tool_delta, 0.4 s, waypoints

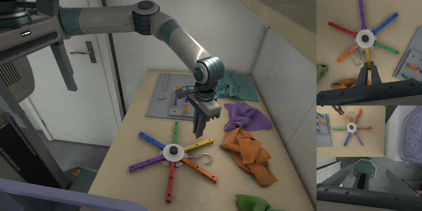R -252 234 321, 0 100 0, -32 0 -95, 128. L 138 501 469, -1 100 1, -38 -1 92, 11. Base. Camera 592, -2 62 79, 100 3 0

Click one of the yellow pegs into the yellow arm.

R500499500 L499497499500500502489
